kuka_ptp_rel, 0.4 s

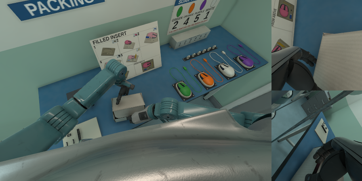R joints 8 39 -60 121 28 -47 -38, 250 -62 78, 34 2 -94, -6 100 0, 42, tips 15 19 124, 21 76 126, 4 75 126. L joints 38 -1 -56 72 28 -92 16, 373 1 86, -46 34 -82, -66 48 57, 88, tips 14 6 124, 21 -96 126, 4 -98 125. Torso joints 448. Base. Head -13 62. Camera 92 -14 686, 46 -10 -88, -22 -97 0

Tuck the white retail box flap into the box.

R: PTP_REL {A1 0.18, A2 0.03, A3 0.06, A4 0.08, A5 0.23, A6 -0.15, A7 -0.02}
R: GRIP(42.5)
L: PTP_REL {A1 -0.36, A2 -0.40, A3 -0.24, A4 -2.21, A5 -0.42, A6 2.02, A7 -0.61}
L: GRIP(72.8)
L: SET_thumb({thumb_x 1.3, thumb_y -1.4, thumb_z 0.0})
